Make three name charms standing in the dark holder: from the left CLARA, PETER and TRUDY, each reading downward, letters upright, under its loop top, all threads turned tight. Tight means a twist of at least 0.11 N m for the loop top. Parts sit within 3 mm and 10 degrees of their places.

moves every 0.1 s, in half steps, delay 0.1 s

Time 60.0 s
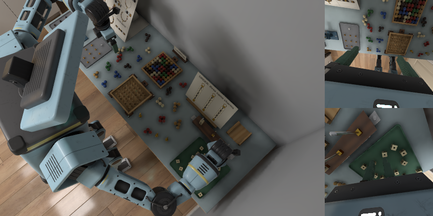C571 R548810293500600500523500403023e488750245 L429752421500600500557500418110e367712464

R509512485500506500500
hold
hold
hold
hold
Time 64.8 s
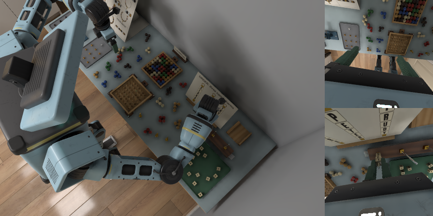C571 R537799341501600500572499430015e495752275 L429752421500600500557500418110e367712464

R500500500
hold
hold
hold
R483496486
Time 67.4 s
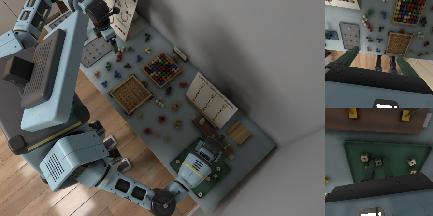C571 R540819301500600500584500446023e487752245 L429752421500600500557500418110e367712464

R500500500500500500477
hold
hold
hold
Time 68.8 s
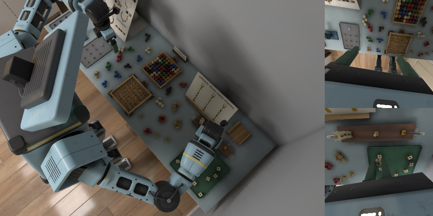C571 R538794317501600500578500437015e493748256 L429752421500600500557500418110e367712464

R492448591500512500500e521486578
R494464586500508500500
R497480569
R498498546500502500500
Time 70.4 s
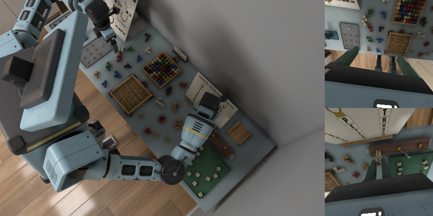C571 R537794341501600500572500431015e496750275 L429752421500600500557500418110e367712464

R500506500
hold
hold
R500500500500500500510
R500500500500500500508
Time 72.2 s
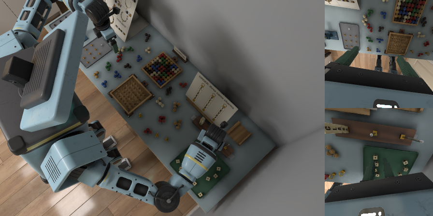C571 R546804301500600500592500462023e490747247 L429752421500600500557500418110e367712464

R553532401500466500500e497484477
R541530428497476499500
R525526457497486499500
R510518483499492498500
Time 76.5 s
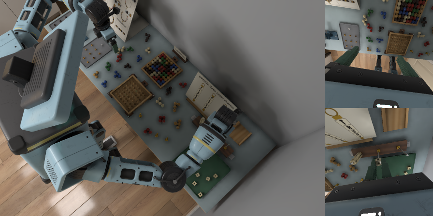C571 R551790325501600501571500430015e497745268 L429752421500600500557500418110e367712464

R502556499
R500572500
R499576498
R501564497499500498500
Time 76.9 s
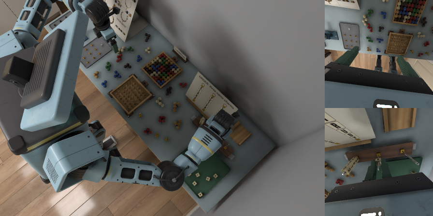C571 R551804325501600501571500430015e495750270 L429752421500600500557500418110e367712464

R500548500
R500526500
R500508500
hold
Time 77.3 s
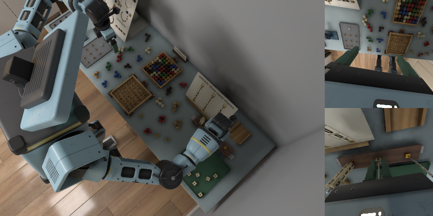C571 R551811325502600500571499430015e494753271 L429752421500600500557500418110e367712464

hold
R500500500500500500510
R500500500500500500508
hold
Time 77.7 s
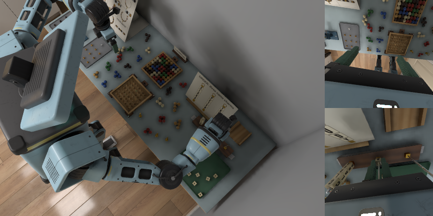C571 R551811325502600500571499430025e494753271 L429752421500600500557500418110e367712464

hold
hold
hold
R489484490
R476468475
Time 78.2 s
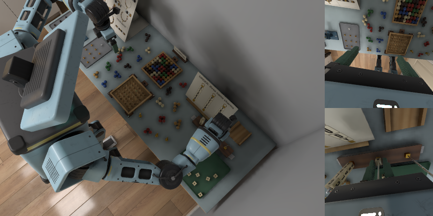C571 R550810324502600500571499430023e494753269 L429752421500600500557500418110e367712464

R461458460500496500500e494484431
R445458450501492502500
R435486437499484503500
R432520429499474503500
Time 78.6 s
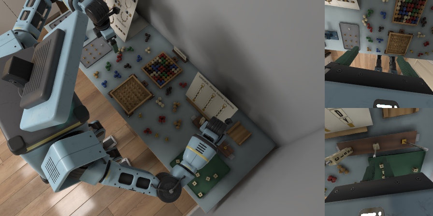C571 R539803313502600500576499435023e490750251 L429752421500600500557500418110e367712464

R437534431499472503500
R445534439499474503500
R459532457501482502500
R476526475501490502500
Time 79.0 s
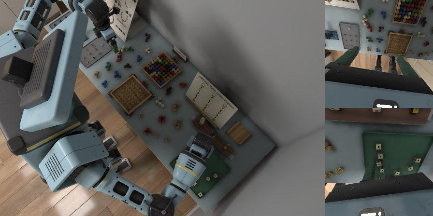C571 R526811300501600500586500450023e483747235 L429752421500600500557500418110e367712464

R492514491
hold
R500500500
hold
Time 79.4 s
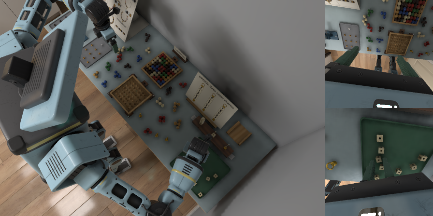C571 R525813299500600500587500451023e483747234 L429752421500600500557500418110e367712464

hold
R499516498500498500500
R497528497
R497530497500498500500
R499524498
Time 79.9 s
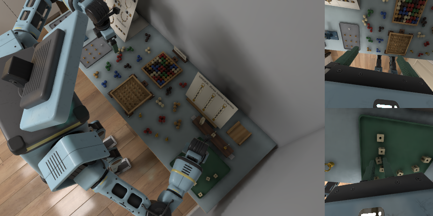C571 R525817299500600500588500452023e482748235 L429752421500600500557500418110e367712464

R500514500
hold
hold
R500500500500500500477
hold
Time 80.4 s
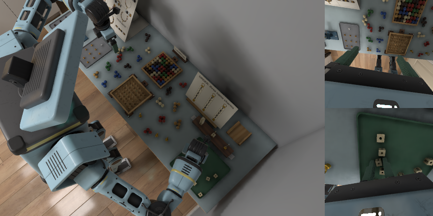C571 R525819299500600500588500452023e482749235 L429752421500600500557500418110e367712464

hold
hold
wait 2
R500478500
R502452504
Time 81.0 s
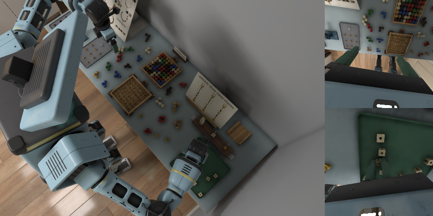C571 R525819299500600500588500452015e482748235 L429752421500600500557500418110e367712464

R513430516500506500500
R528420529500512500500
R543422544500518500500
R553428556500522500500
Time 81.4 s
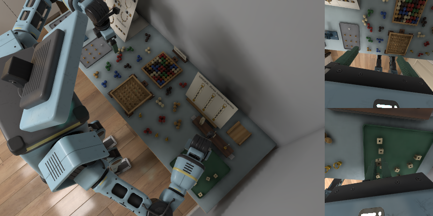C571 R529803303501600500585500447015e486746240 L429752421500600500557500418110e367712464

R558430562500522500500
R558432562499522498500e539486579
R557446560499518498500
R556464559502514499500
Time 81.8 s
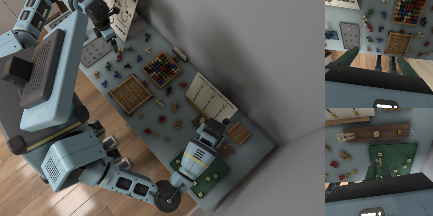C571 R544786318501600500574499433015e495744258 L429752421500600500557500418110e367712464

R544484546
R531496530499502498500
R515502515
hold
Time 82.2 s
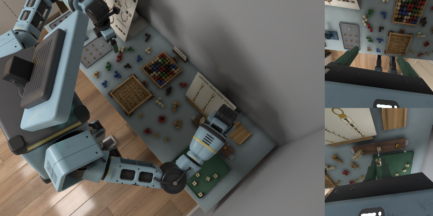C571 R551784325501600500571499430015e498742269 L429752421500600500557500418110e367712464

hold
hold
hold
R502514499
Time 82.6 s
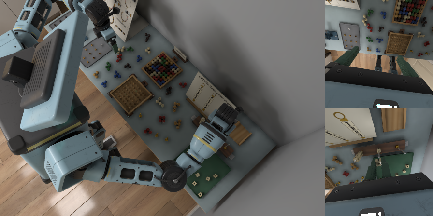C571 R551784325501600500572499430015e498743269 L429752421500600500557500418110e367712464

R501528497
R499530498
R499524498
R500530500
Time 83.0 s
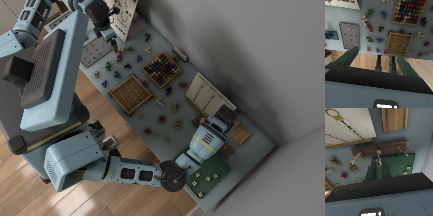C571 R551789325501600500572499430015e497745268 L429752421500600500557500418110e367712464

R500542500
R500558500
R500566500
R500558500
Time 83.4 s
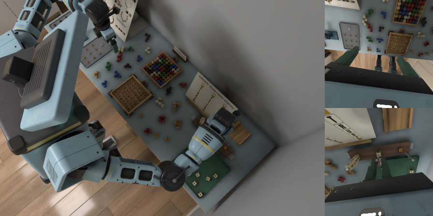C571 R551800325501600500572500430015e496749270 L429752421500600500557500418110e367712464

R500542500
R500522500
hold
hold
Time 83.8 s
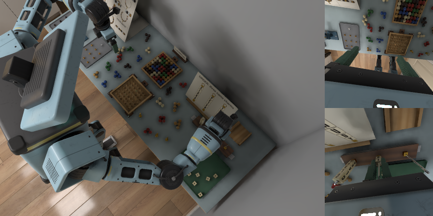C571 R551807325501600500572499430015e495751270 L429752421500600500557500418110e367712464

hold
R500500500500500500510
R500500500500500500508
hold
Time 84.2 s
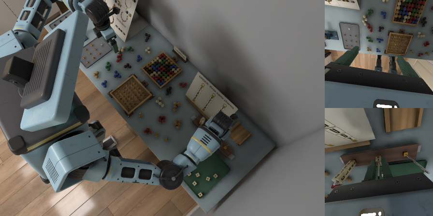C571 R551807325501600500572499430024e495751270 L429752421500600500557500418110e367712464

hold
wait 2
R485488485
R467476469
R452478449
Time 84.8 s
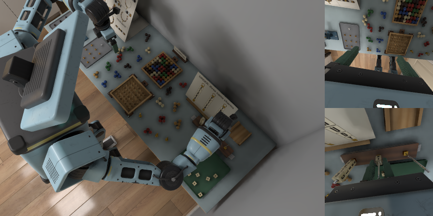C571 R549806323501600500572499430023e494751264 L429752421500600500557500418110e367712464

R438492433500502500500e477492401
R438516427
R446536430499502503500
R461540450
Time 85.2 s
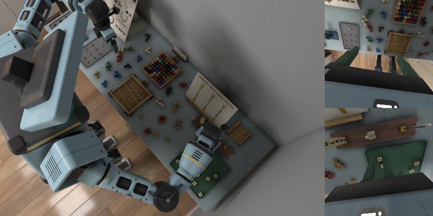C571 R536807308502600500571499429023e487750244 L429752421500600500557500418110e367712464

R477532473501502502500
R490518487
hold
hold
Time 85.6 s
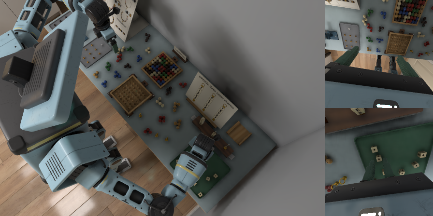C571 R531812303501600500570500428023e485750240 L429752421500600500557500418110e367712464

hold
hold
R500516500498498501500
R500530500498494501500
R500532500
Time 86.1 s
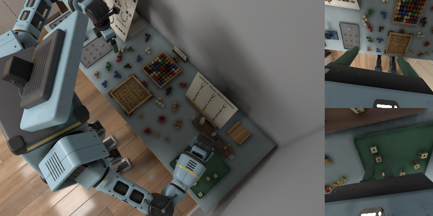C571 R531816303500600500571500430023e485751241 L429752421500600500557500418110e367712464

R502524499
R500512500
R500504500
hold
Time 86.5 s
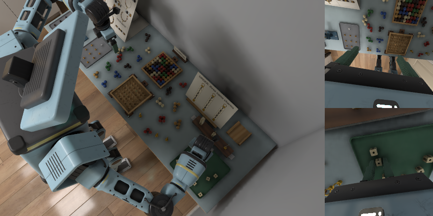C571 R531819303500600500572500430023e484753242 L429752421500600500557500418110e367712464

R500500500500500500477
hold
hold
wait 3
R501474502
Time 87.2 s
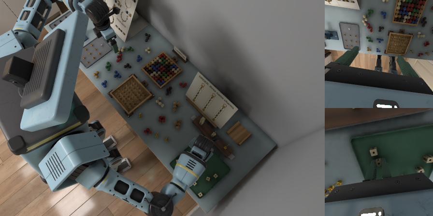C571 R531819303500600500572500430015e484753242 L429752421500600500557500418110e367712464

R504446505
R517420519502500499500
R528408534
R539404550
